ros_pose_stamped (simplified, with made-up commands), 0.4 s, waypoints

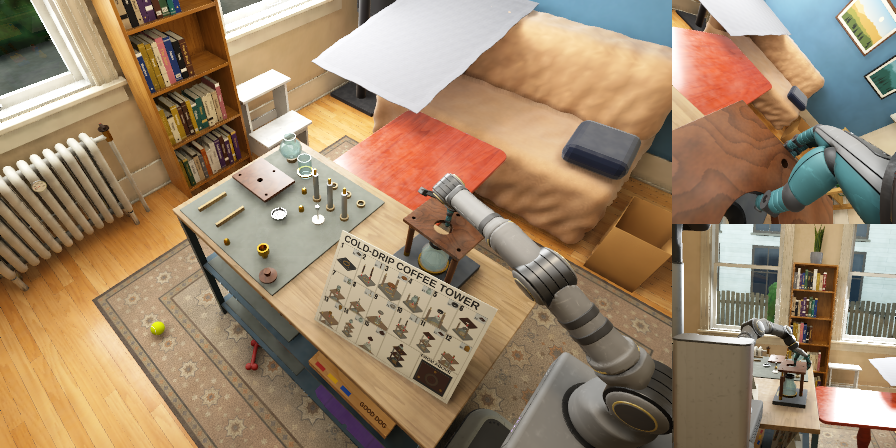R 582 -253 197, -2 1 -100, -6 -100 -1, 57, tips 13 5 105, 18 76 107, 3 75 105. Base. Camera 290 545 1063, 46 -47 -75, -72 -69 -1
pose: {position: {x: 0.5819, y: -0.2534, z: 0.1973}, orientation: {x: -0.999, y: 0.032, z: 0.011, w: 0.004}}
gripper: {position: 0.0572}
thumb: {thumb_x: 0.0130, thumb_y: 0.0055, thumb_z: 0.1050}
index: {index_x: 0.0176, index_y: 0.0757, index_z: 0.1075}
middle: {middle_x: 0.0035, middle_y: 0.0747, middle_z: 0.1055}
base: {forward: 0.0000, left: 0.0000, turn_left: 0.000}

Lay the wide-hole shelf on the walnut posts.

pose: {position: {x: 0.5814, y: -0.2531, z: 0.1858}, orientation: {x: -0.999, y: 0.032, z: 0.010, w: 0.005}}
gripper: {position: 0.0424}
thumb: {thumb_x: 0.0136, thumb_y: 0.0295, thumb_z: 0.1020}
index: {index_x: 0.0174, index_y: 0.0659, index_z: 0.1085}
middle: {middle_x: 0.0033, middle_y: 0.0599, middle_z: 0.1033}
base: {forward: -0.0001, left: 0.0000, turn_left: -0.001}
